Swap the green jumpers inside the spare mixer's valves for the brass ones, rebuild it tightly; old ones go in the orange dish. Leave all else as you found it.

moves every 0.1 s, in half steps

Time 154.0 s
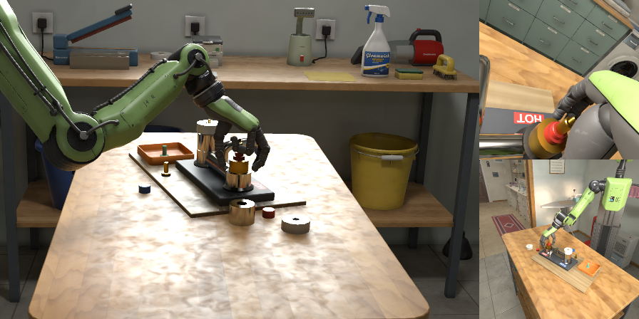C517 R503616634500600500599500490053t514514624i523581625m506582626r490540566e430595586

Rt501498500
R502502503
hold
R500498500
R512498500500502500500
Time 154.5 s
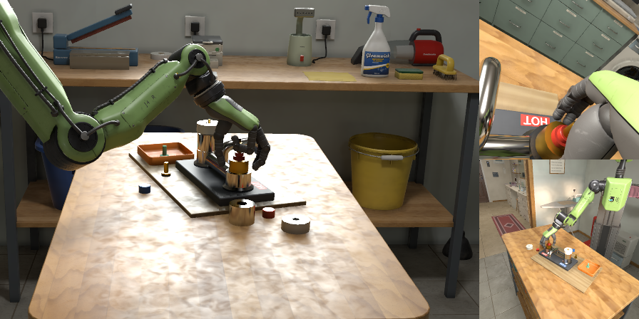C517 R503616635500600500600500491054t515513624i523581625m506582626r490540566e430596588

R526500493500506500500
R528500473500516500500
R525500457500522500500
R535500462500518500500t499506500
R548500482t499509500
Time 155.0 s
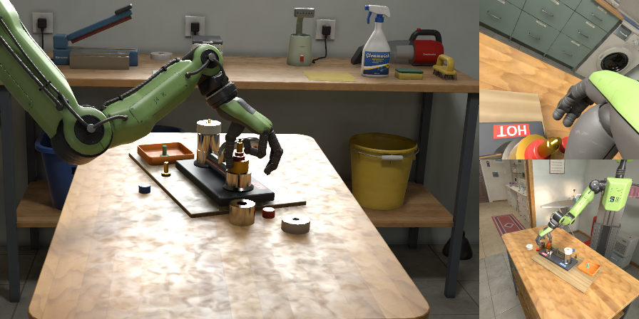C517 R510616628499600500598501479062t511504624i523581625m506582626r490540566e434593587

R551500514502496499500t502512500
R540500539502484499500t507513500
R515500554501478497500t511510501
R487500555502478499500t513502501
R462502537500484500500t511496501
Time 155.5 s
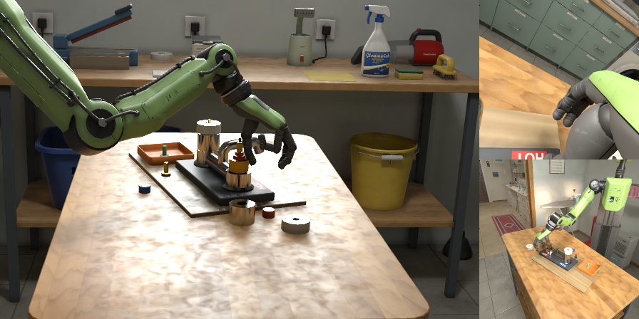C517 R515616639499600500600501493045t517522624i523581625m506582626r490540566e437591595

R451500511500492500500t507492501
R455500480500504500500t500493500
R468500459500514500500t495493500
R489500448500522500500t492494500
R510500444500526500500
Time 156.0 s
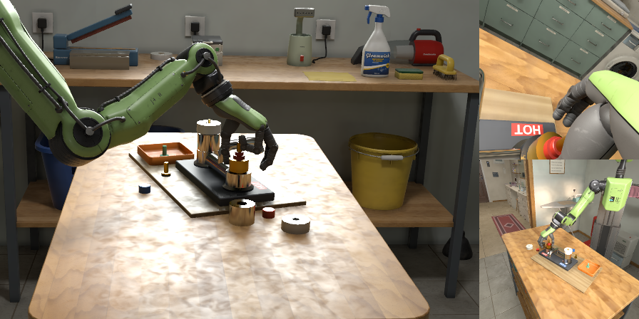C517 R507616632500600500599500484061t521505624i523581625m506582626r490540566e432594588

R533502459500520500500t489503500
R550502481t492508500
R551502514500494500500t496511500
R540500539500484500500t502512501
R515498554500478500500t508511501
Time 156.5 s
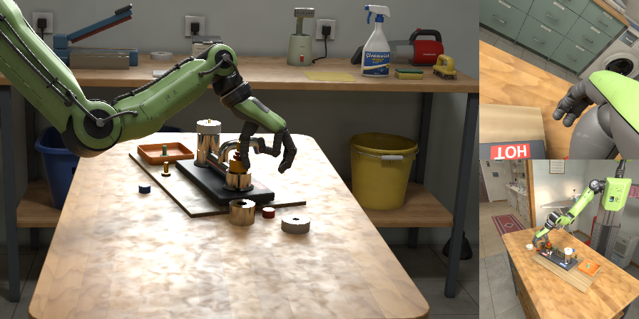C517 R517616632499600500599501485050t502516623i523581625m506582626r490540566e437590591

R491500557502476499500t512506502
R465502542502482499500t512497502
R449502517t512490502
R451502481500504500500t508486501
R463500455500516500500t503486500
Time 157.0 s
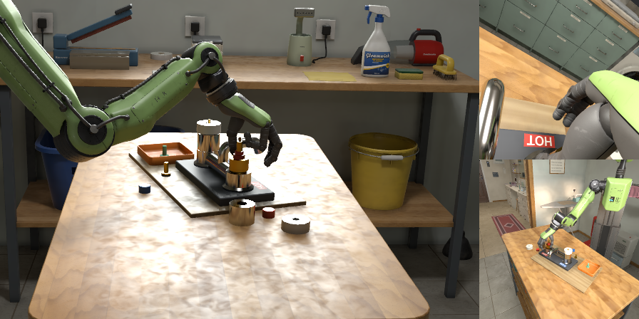C517 R508615638500600500600500493049t524517624i523581625m506582626r490540566e433594593

R488500442500524500500t498488500
R510502444500526500500t495492500
R534502460498520501500t494499500
R550502481t493506500
R552502513500494500500t493512500
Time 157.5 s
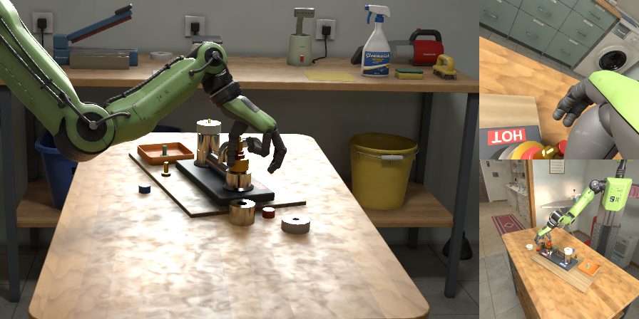C517 R512615628499600499598501478066t510500624i523581625m506582626r490540566e435592587

R545502538501484497500t500515500
R522500555501478497500t509514501
R493500558502478499500t515511502
R465502542502484499500t519501502
R448502515t515491502
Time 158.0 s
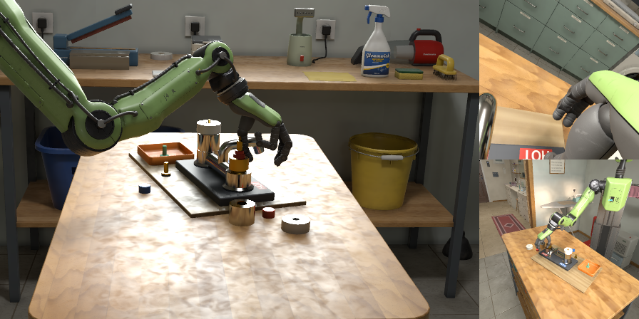C517 R513615640500600500600500496043t517523623i523581625m506582626r490540566e436591595

R452500480500504500500t509489501
R463498459500512500500t501492501
R470500469500510500500t495494501
R470502490500502500500t492495501
R479502501t491498500
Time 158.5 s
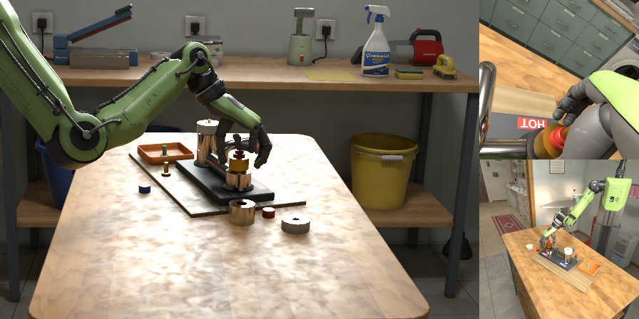C517 R503615635500600500600500491055t518511625i523581625m506582626r490540566e431595588

Rt496500499
R499500503
Rt500501500
hold
hold
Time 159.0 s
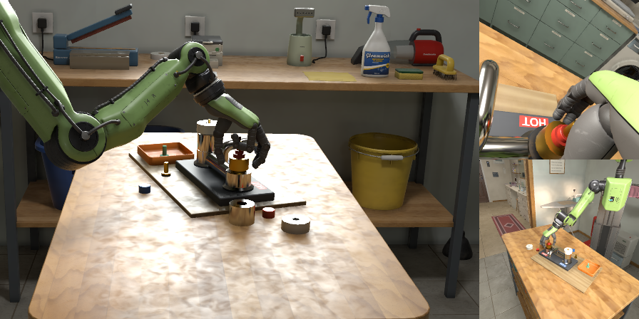C517 R503615635500600500600500491055t515512624i523581625m506582626r490540566e430596588

R513498499500502500500
R526500493500506500500
R529500475500514500500
R527500460500522500500t500501500
R535500462500518500500t499506500
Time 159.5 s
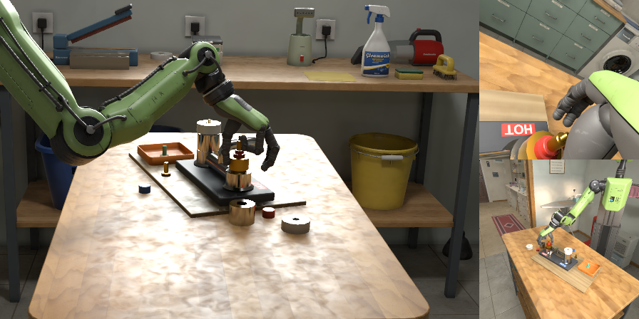C517 R508615630499600500598501480063t515503624i523581625m506582626r490540566e433593587

R549500480t499510500
R549500512500494500500t502513500
R540500539502484499500t507512500
R512502554501478497500t509506500
R486500553499478498500t508499500
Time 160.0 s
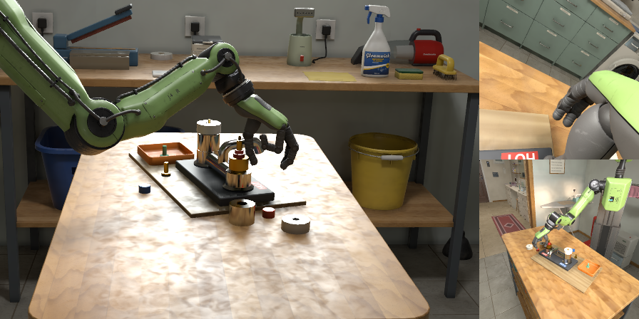C517 R517615636500600500599500489045t515522623i523581625m506582626r490540566e438590593

R463500535500482500500t505495501
R452500510t502493501
R455500483500504500500t499493501
R463500466500512500500t495501500i500496500m500495499
R467500473i500495500
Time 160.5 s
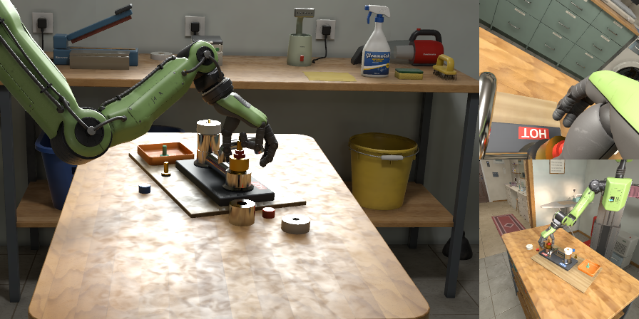C517 R506615635500600500600500490052t520512625i523579625m506579625r490540566e433594590

R470498490500500500500t494501500i500495500m500495500
R481498500t497502500i501500500m501500500
Rt500509499i500496499m500496499r500500499
R499500503t501518497i499492499m500492498r500500497
Rt500504500i500496500m500496500r500500501
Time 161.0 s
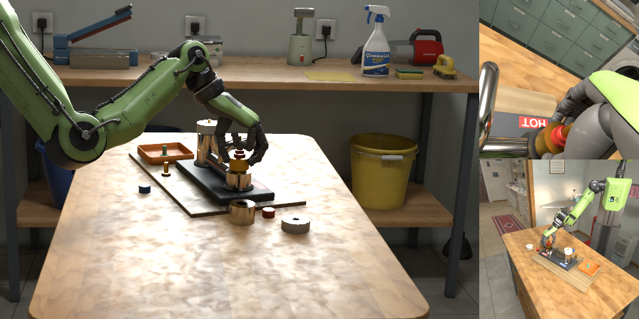C517 R503615635500600500600500491033t516524623i523572625m506572624r490540564e431595588

Rt499496501i500497501m500497501
Rt500502500i500499500m500500501r500500501
R500502500t500512498i499496499m500496499r500501498
Rt501515497i499495499m500495498r500500497
Rt500510498i500496499m500496498r500500497
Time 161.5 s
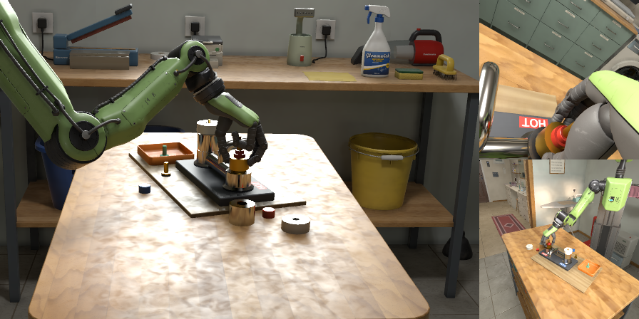C517 R503615635500600500600500491032t515524624i523571625m507571625r490540564e431595588

Rt501511497i500495499m500495498r500500497
Rr500500497
R500502500t501514497i499493499m499492499r500500497
Rr500501497
Rt501515497i499492499
Rt501517496m500492497r500501497
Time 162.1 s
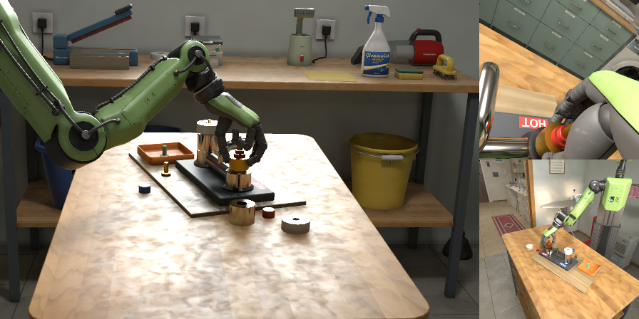C517 R503615635500600500600500491031t516524624i523570625m506571625r490541559e431595588

Rt501519495i499491498m500491497
Rt501520495r500501498
Rt501521495i499489498m500489497
Rr500501499
R500500500
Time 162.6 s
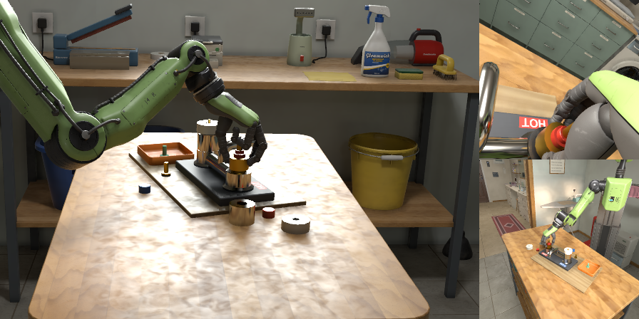C517 R503614635500600500600500491031t515524624i524569625m506570625r490543556e431595588

R500496500
R500492500500502500500
R500488500
hold
hold
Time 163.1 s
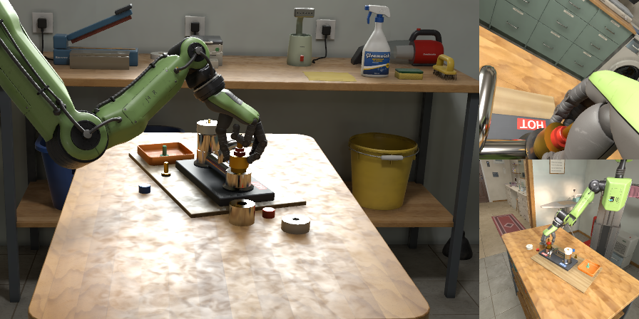C517 R503613635500600500600500490031t515524624i524569626m506570625r490543556e431595588

hold
R501486502500502500500
R500472500
R500462500500504500500
R500460500500504500500
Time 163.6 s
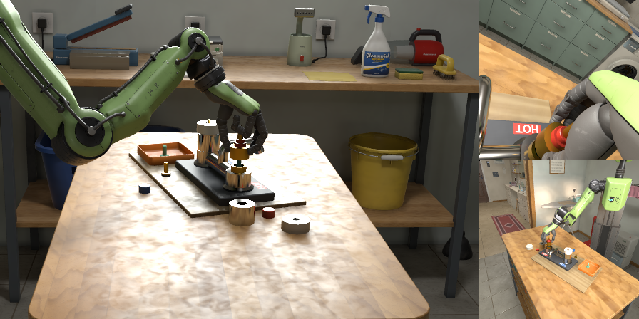C517 R503608635500600500599500488031t515524624i524569626m506570625r490543556e433594589

R511466495500506500500
R525478487500510500500
R546504476498512501500
R563526469498514501500
R570544464499512498500
